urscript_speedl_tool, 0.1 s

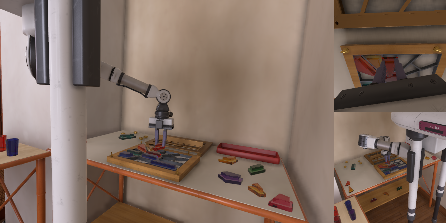R -18 238 866, 0 100 0, 97 0 -24, 23. Base. Camera 297, 1 10 100, 100 -6 0

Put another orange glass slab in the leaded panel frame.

speedl(in_tool([0.004, -0.002, 0.050, 0.00, 0.00, 0.00]), a=5)
rq_move(254)
set_base([0.000, 0.000, 0.00])
